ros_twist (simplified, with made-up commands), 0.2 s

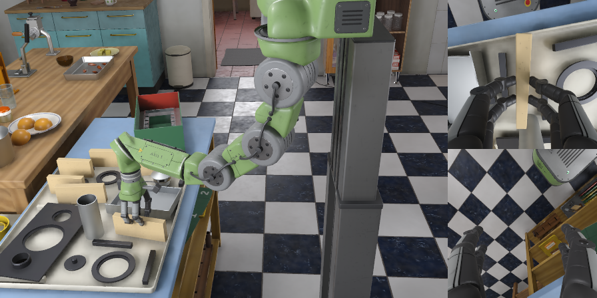R 65 -597 881, 0 0 -100, 69 72 0, 126, tips 18 -74 147, 18 74 147, -18 74 147, -18 -74 147. L 527 9 857, 0 0 -100, 22 98 0, 16, tips 18 16 145, 18 -16 146, -18 -16 146, -18 16 145. Base. Camera 126 1166 1756, 9 -87 -49, -100 -7 -5

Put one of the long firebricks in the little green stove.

right_twist: {linear: {x: 0.000, y: 0.000, z: 0.000}, angular: {x: 0.00, y: 0.00, z: 0.00}}
right_gripper: {position: 0.126}
right_thumb: {thumb_x: 0.000, thumb_y: 0.000, thumb_z: 0.000}
right_index: {index_x: 0.000, index_y: 0.000, index_z: 0.000}
right_middle: {middle_x: 0.000, middle_y: 0.000, middle_z: 0.000}
right_ring: {ring_x: 0.000, ring_y: 0.000, ring_z: 0.000}
left_twist: {linear: {x: 0.000, y: -0.002, z: 0.018}, angular: {x: 0.00, y: 0.00, z: 0.00}}
left_gripper: {position: 0.001}
left_thumb: {thumb_x: 0.000, thumb_y: 0.000, thumb_z: 0.000}
left_index: {index_x: 0.000, index_y: 0.000, index_z: 0.000}
left_middle: {middle_x: 0.000, middle_y: 0.000, middle_z: 0.000}
left_ring: {ring_x: 0.000, ring_y: 0.000, ring_z: 0.000}
cmd_vel: {linear: {x: 0.000, y: 0.000}, angular: {z: 0.00}}
